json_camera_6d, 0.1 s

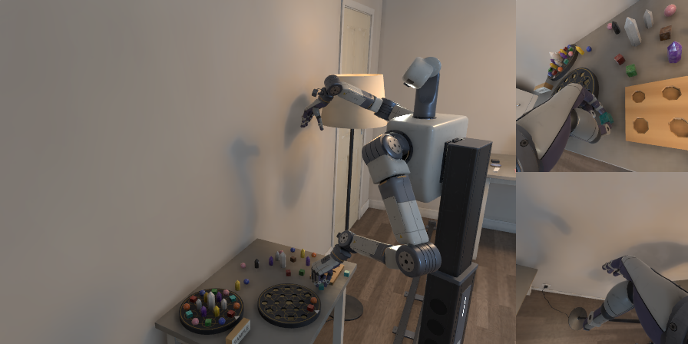R 258 -218 1738, 2 95 30, -66 -21 72, 96, tips 15 -12 123, 21 106 124, 4 106 125, -13 107 122, -28 104 102. L 251 448 1450, 2 96 29, 100 -2 -3, 8, tips 15 -30 124, 15 -62 125, 7 -44 74, -10 -40 65, -21 -39 59. Camera 886, -2 -95 -30
{"right": {"position": [0.258, -0.218, 1.738], "rotation": [-0.754, 0.211, -0.623, -0.657, -0.210, 0.724], "gripper": 0.096, "thumb": [0.015, -0.012, 0.123], "index": [0.021, 0.106, 0.124], "middle": [0.004, 0.106, 0.125], "ring": [-0.013, 0.107, 0.122], "little": [-0.028, 0.104, 0.102]}, "left": {"position": [0.251, 0.448, 1.450], "rotation": [0.027, -0.295, 0.955, 0.999, -0.015, -0.033], "gripper": 0.008, "thumb": [0.015, -0.030, 0.124], "index": [0.015, -0.062, 0.125], "middle": [0.007, -0.044, 0.074], "ring": [-0.010, -0.040, 0.065], "little": [-0.021, -0.039, 0.059]}}

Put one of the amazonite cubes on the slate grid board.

{"right": {"position": [0.258, -0.218, 1.738], "rotation": [-0.754, 0.211, -0.622, -0.656, -0.210, 0.725], "gripper": 0.096, "thumb": [0.015, -0.012, 0.123], "index": [0.021, 0.106, 0.124], "middle": [0.004, 0.106, 0.125], "ring": [-0.013, 0.107, 0.122], "little": [-0.028, 0.104, 0.102]}, "left": {"position": [0.251, 0.448, 1.450], "rotation": [0.027, -0.295, 0.955, 0.999, -0.015, -0.033], "gripper": 0.000, "thumb": [0.016, -0.043, 0.121], "index": [0.017, -0.050, 0.121], "middle": [0.007, -0.044, 0.071], "ring": [-0.010, -0.040, 0.063], "little": [-0.020, -0.039, 0.056]}}
